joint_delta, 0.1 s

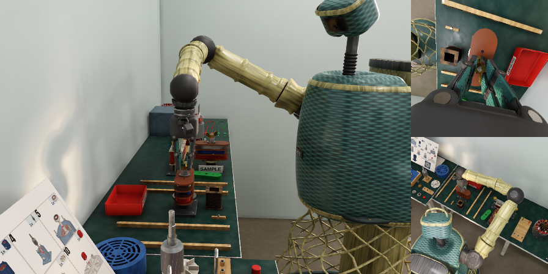R joints 118 17 74 106 114 77 3, 619 117 161, 0 -1 -100, 98 -19 0, 19. Torso joints 472. Base. Camera 676 1159 534, -11 -96 -27, -99 11 2

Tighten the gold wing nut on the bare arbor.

R516494482499510478635482 B500500500
